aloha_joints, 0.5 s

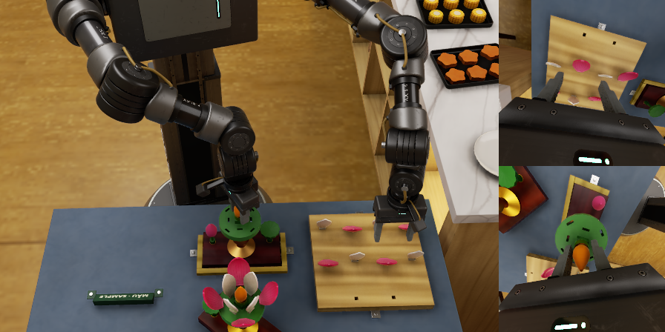R joints 95 -10 -124 79 -57 11 74, 502 28 161, -1 0 -100, -95 -30 1, 35. L joints 87 31 -116 59 -58 9 -71, 652 370 144, 12 -3 -99, -23 -97 0, 67. Torso joints 868. Base. Camera 1326 -138 1382, -61 14 -78, 25 97 -2
[1.516, 0.547, -2.017, 1.032, -1.015, 0.159, -1.241, 0.61, 1.659, -0.179, -2.159, 1.382, -0.988, 0.198, 1.290, 0.32, 0.868, 0.000, 0.000, 0.000]

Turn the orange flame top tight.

[1.521, 0.550, -2.016, 1.038, -1.019, 0.159, -1.240, 0.61, 1.676, -0.180, -2.171, 1.398, -0.971, 0.202, 0.185, 0.32, 0.865, 0.000, 0.000, 0.000]
